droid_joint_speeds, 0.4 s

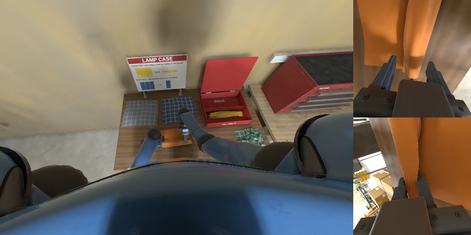R joints -16 19 49 12 -111 -74, 339 -99 32, -70 0 -71, 71 0 -70, 24. L joints -26 -13 103 -1 -87 -64, 334 97 54, 5 0 -100, -100 0 -5, 62. Torso joints 833. Base. Head -6 63. Camera 93 -6 919, 45 -5 -89, -10 -99 0

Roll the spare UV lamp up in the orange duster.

[0.00, 0.00, 0.00, 0.00, 0.00, 0.00, 0.83, -0.39, -0.39, 0.17, -0.48, 0.76, 0.51, 0.34, 0.000, 0.000, 0.000, 0.000, 0.00, 0.00]
